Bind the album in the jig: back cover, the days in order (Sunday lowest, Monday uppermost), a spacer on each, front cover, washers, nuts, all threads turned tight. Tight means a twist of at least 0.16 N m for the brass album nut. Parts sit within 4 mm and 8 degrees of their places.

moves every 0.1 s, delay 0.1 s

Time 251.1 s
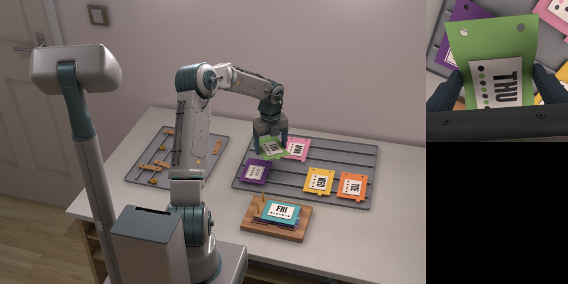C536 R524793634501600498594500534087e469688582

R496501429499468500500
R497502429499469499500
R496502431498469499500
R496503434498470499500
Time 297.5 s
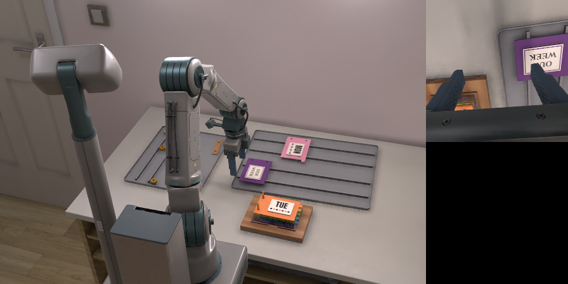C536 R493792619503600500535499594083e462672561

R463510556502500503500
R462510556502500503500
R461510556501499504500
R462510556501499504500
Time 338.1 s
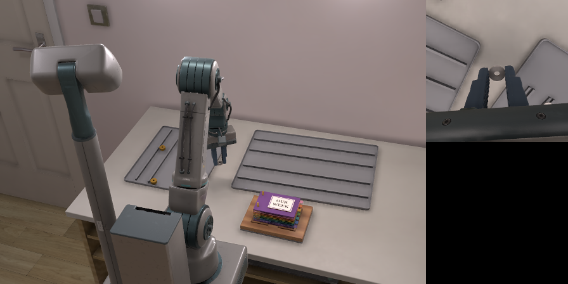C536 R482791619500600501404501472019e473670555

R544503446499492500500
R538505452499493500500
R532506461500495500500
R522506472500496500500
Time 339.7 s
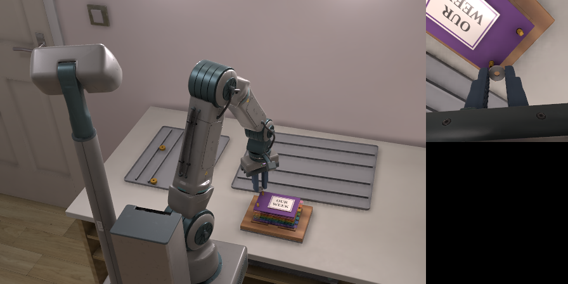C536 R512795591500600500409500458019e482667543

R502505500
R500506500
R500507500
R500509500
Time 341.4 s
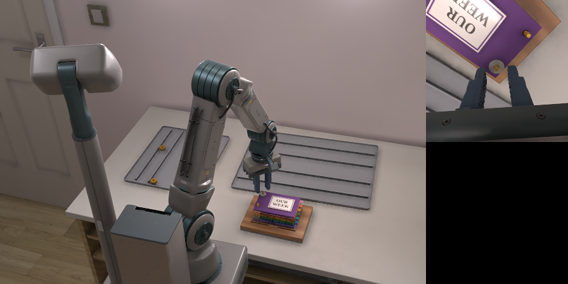C536 R513794591500600500409500458026e483668544

R457490543
R452499547
R450507549
R449512550
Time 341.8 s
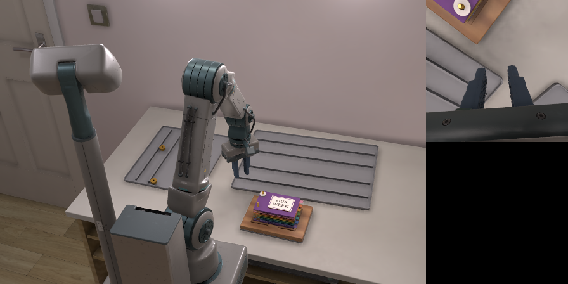C536 R495791607500600500409500459026e477668547

R450516549500501500500
R451518549
R451519549
R451520549
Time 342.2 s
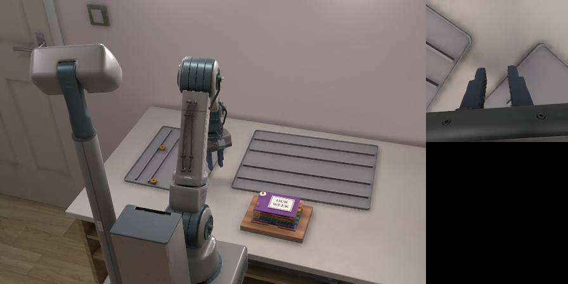C536 R473798625500600499408500460026e472674562

R452520548501501500500
R454520546
R460520539
R468519532
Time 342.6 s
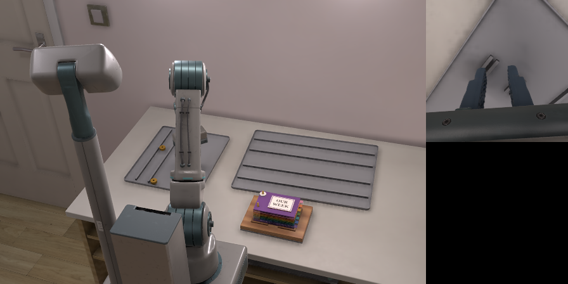C536 R452806643500600500408500461026e464684579

R479515522
R487510514
R494505506
R498502502
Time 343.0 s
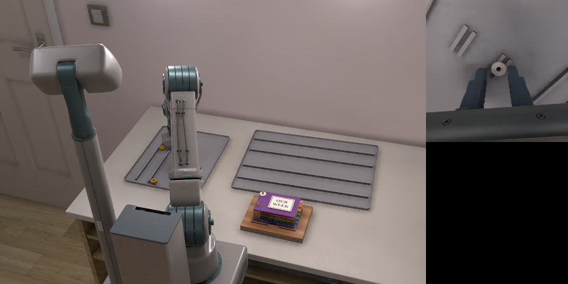C536 R444811651500600500408500461026e458692587

hold
hold
R500504499
R500509499
R500511500
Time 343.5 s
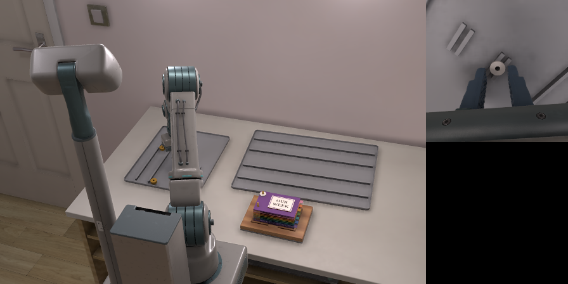C536 R443813651500600500408500461026e458693588

R500509500
R500505500
hold
hold
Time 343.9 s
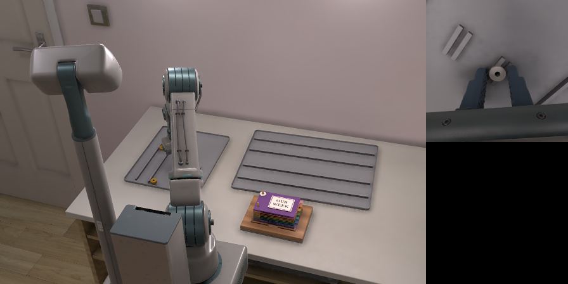C536 R443816651500600500408500461026e458695589

R500500500500500500497
R500500500500500500496
hold
R500500500500500500497
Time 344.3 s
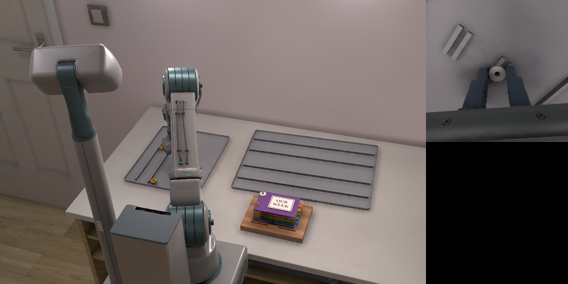C536 R443816651500600500408500461020e458695589

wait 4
R500490499
R501479498
R505469493
R512467485
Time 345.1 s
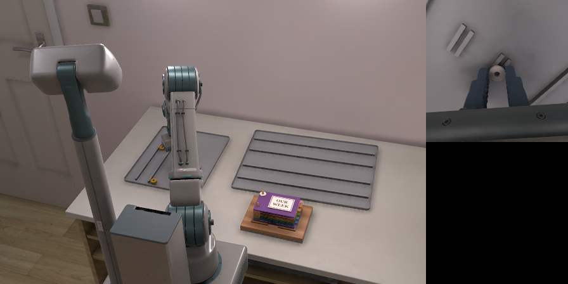C536 R444811650500600500408500461020e458693587

R522467472
R531469460
R536471453
R537474451499499500500
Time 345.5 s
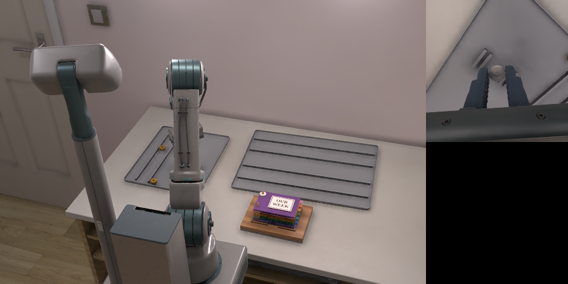C536 R454798639500600501408501461020e462681575

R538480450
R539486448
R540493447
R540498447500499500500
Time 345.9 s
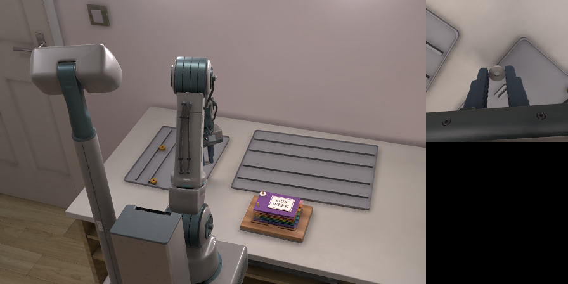C536 R471790619500600500408500460020e468671558

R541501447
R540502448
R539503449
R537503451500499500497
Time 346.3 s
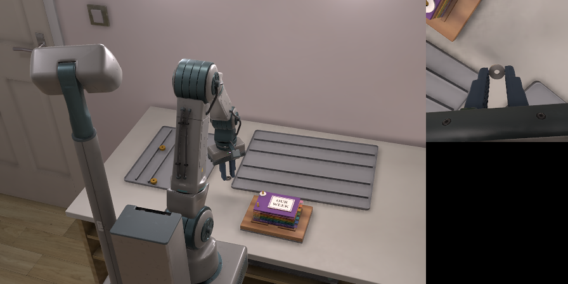C536 R488791599500600501409501459019e472666544

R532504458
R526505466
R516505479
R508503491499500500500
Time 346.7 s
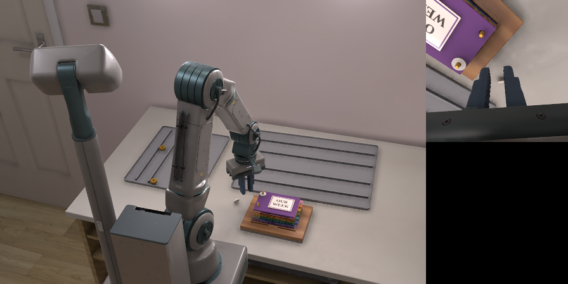C536 R502792584500600501409501458016e474664537

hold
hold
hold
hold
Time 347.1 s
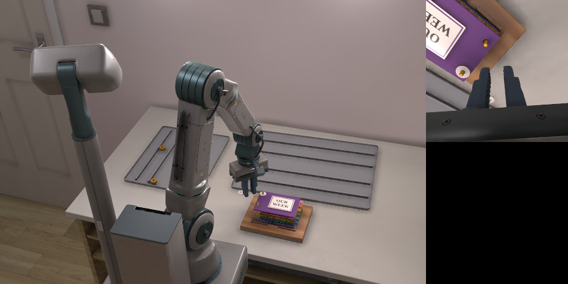C536 R503793583500600500409500458016e475664537

R499495509500506500500
R497491521500515500512
R494492540500528500500
R492497554500538500500
